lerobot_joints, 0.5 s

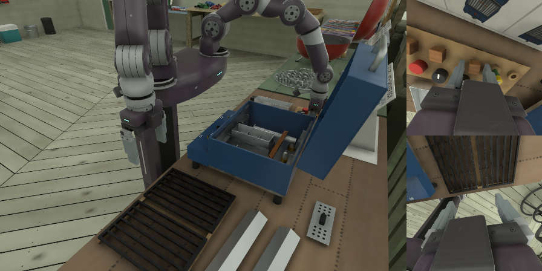R joints 57 2 30 126 1 22 -58, 198 -396 217, 0 1 -100, 0 -100 -1, 94. L joints 15 53 35 62 0 30 -6, 499 305 33, 0 0 -100, 14 -99 0, 44. Torso joints 724. Base. Camera 582 -745 594, -44 70 -56, 85 53 0
{"right_j1.pos": 56.8, "right_j2.pos": 2.2, "right_j3.pos": 30.4, "right_j4.pos": 126.4, "right_j5.pos": 0.9, "right_j6.pos": 21.5, "right_j7.pos": -57.7, "right_grip.pos": 100, "left_j1.pos": 14.8, "left_j2.pos": 53.3, "left_j3.pos": 34.8, "left_j4.pos": 61.7, "left_j5.pos": -0.2, "left_j6.pos": 30.3, "left_j7.pos": -6.5, "left_grip.pos": 47, "t1.pos": 724.2, "forward.pos": 0.0, "left.pos": 0.0, "turn_left.pos": 0.0}

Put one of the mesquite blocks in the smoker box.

{"right_j1.pos": 56.8, "right_j2.pos": 2.3, "right_j3.pos": 30.4, "right_j4.pos": 126.4, "right_j5.pos": 0.9, "right_j6.pos": 21.5, "right_j7.pos": -57.7, "right_grip.pos": 100, "left_j1.pos": 14.9, "left_j2.pos": 53.2, "left_j3.pos": 34.9, "left_j4.pos": 61.8, "left_j5.pos": 0.3, "left_j6.pos": 30.1, "left_j7.pos": -7.0, "left_grip.pos": 0, "t1.pos": 724.2, "forward.pos": 0.0, "left.pos": 0.0, "turn_left.pos": 0.0}
